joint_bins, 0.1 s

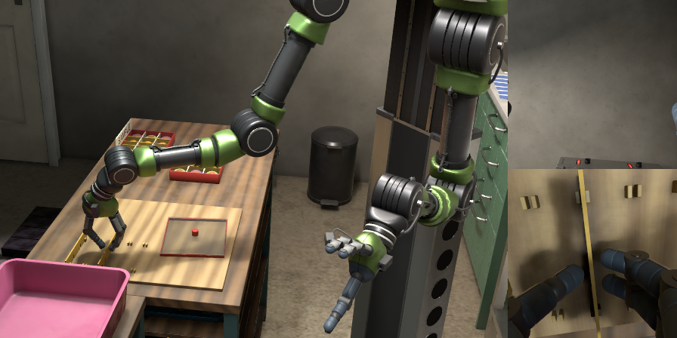R joints 16 18 70 -17 -58 -149, 593 -392 48, -7 6 -100, -74 67 9, 13, tips 0 -16 145, 12 15 147, -12 15 147. L joints 20 -15 135 0 -69 0, 531 384 363, 94 34 0, 0 0 -100, 126, tips 0 75 145, 12 -74 147, -12 -74 147. Torso joints 708. Base. Camera 1175 1027 1023, -53 -72 -45, -81 58 3

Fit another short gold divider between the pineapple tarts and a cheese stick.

128 128 127 128 129 128 27 128 128 128 128 128 128 128 128 128 128 128 128 128 128 128 255 128 128 128 128 128 128 128 128 128 128 128 128 128
